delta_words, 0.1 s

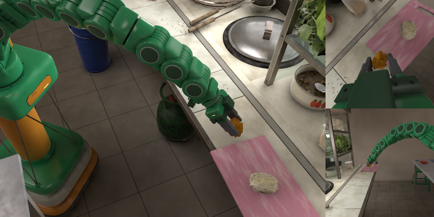R 230 812 619, 63 75 -21, -30 -1 -95, 47. Camera 1713, 0 76 65, 100 0 0

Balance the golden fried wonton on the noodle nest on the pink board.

R right 15 up 1 near 53 tipaway 0 close 1
